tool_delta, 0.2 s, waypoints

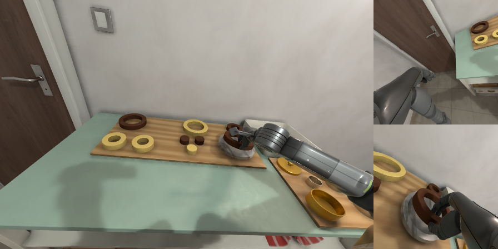R 299 359 456, 7 96 29, 23 -29 93, 19, tips 15 30 124, 24 63 125, 6 64 125, -10 42 56, -22 42 51. L -439 64 -50, 0 100 0, 52 0 -85, 96, tips 15 12 123, 21 -106 124, 4 -106 125, -13 -107 122, -28 -104 102. Base. Head -32 21. Camera 441, 6 52 85, 99 -12 0

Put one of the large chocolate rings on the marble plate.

R499497507500500500485t500507498i499495498m500497499r500500500l500500500 B500500500
